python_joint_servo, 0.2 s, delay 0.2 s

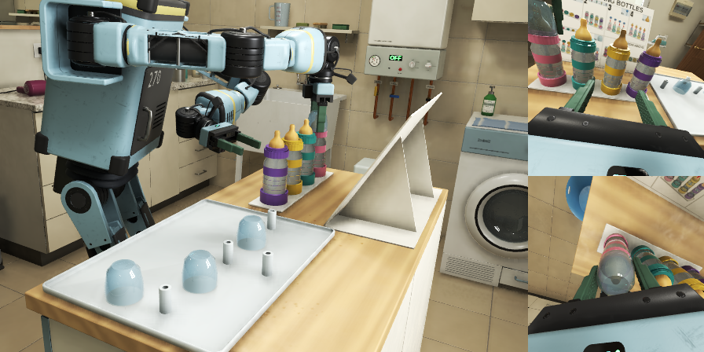R joints 100 1 -86 61 86 -92 45, 536 19 151, 1 0 -100, 26 -97 0, 58. L joints 80 5 -118 121 -24 -97 -77, 356 -91 102, 89 -43 -18, -44 -90 -1, 74. Torso joints 498. Base. Camera 510 -1300 416, -8 95 -31, 99 10 5
right.servo_j([1.744, 0.021, -1.501, 1.061, 1.495, -1.610, 0.777])
right.gripper.move(0.058)
left.servo_j([1.391, 0.092, -2.061, 2.107, -0.412, -1.687, -1.346])
left.gripper.move(0.074)
torso.move(0.498)
base.move(0.000, 0.000, 0.000)

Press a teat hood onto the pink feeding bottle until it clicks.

right.servo_j([1.759, 0.021, -1.490, 1.065, 1.502, -1.633, 0.782])
right.gripper.move(0.047)
left.servo_j([1.396, 0.091, -2.058, 2.113, -0.412, -1.694, -1.352])
torso.move(0.497)
